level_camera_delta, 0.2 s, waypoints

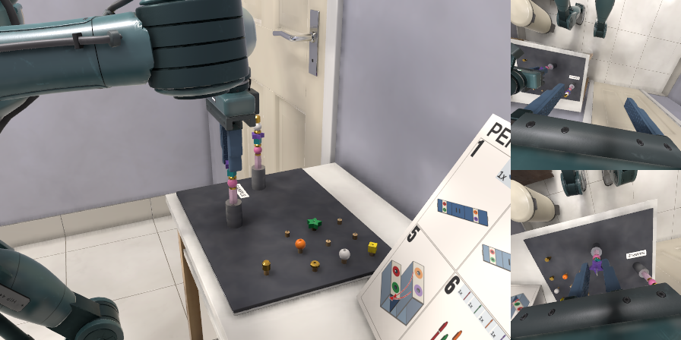R -47 313 699, 0 100 -1, -36 0 93, 24. L -169 80 894, 0 100 0, -32 0 95, 110. Base. Camera 1210, -1 43 90, 100 3 0

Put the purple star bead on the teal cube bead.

R500503500500500500496 L500500500 B500500500
